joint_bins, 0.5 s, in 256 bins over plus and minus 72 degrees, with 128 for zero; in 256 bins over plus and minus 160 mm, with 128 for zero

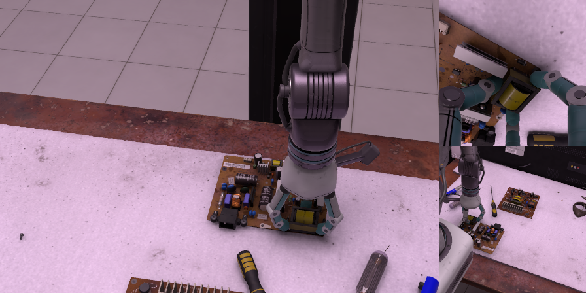R joints -10 71 95 15 9, 429 63 33, -1 0 -100, 100 2 -1, 35, tips 0 -18 122, 23 13 122, -25 15 123. Torso joints 703. Camera 982 82 701, -70 -17 -69, -21 98 -3

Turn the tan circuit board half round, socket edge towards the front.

128 116 136 133 128 42 128 128 128 128 130 130 128 128 127 128
